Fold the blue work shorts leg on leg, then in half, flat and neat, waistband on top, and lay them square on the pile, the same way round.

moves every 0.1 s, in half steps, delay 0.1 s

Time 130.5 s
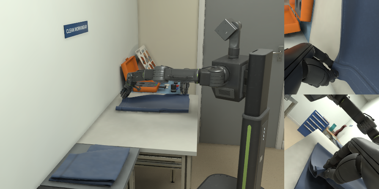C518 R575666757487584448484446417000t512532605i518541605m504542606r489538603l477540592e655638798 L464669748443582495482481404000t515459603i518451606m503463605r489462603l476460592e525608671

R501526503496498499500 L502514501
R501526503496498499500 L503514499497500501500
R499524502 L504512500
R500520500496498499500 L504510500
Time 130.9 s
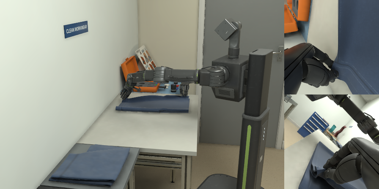C518 R575670758488583446485445418000t512532605i518541605m504542606r489538603l477540592e654640797 L464671749443582493482479404000t515459603i518451606m503463605r489462603l476460592e526610673

R500514500 L503506499
hold
hold
hold
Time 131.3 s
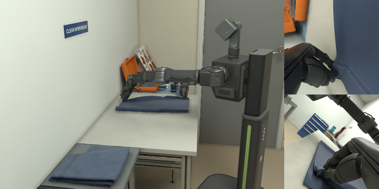C518 R574672758489583445485444419000t512532605i518541605m504542606r489538603l477540592e653641796 L464672749443582493482479404000t515459603i518451606m503463605r489462603l476460592e526611673

hold
Rt506534481i497481490m500491495r500502500l499502500 L503498499t502475483i498519491m501507495r500498500l500498500
R502498501t503517492i499497498m499502498r499509501l497511501 Lt500493494i499507496m500495499r499491501l498491501
R503496503t501495499i500513500m500513500r499520501l498519501 L504498501t498515501i499494499m500485501r499478502l499483501
R502494505t501486500i500518500m500517500r500519501l499519500 L505496504t497523503i498489500m500475503r499480500l500482500
